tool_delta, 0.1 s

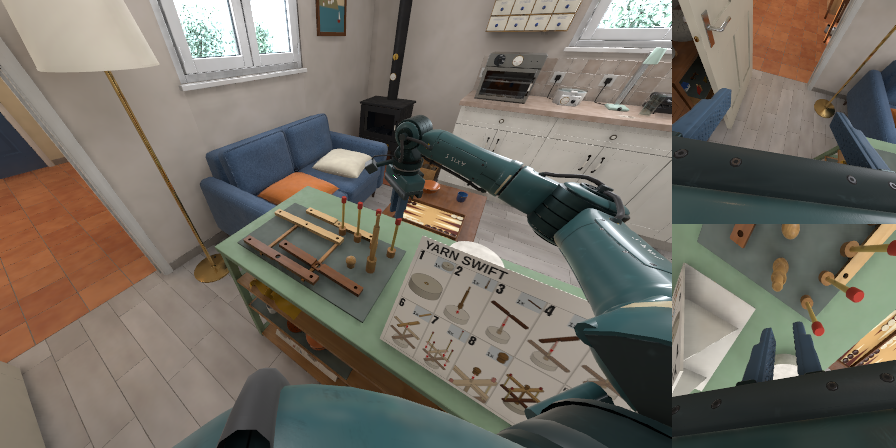R 166 367 493, 0 100 0, -25 0 97, 21. L -494 68 38, -74 50 45, 52 0 85, 110. Base. Head -16 40. Camera 623, 0 64 77, 100 0 0

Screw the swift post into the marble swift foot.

R529506477501500505519 L500500500 E501500
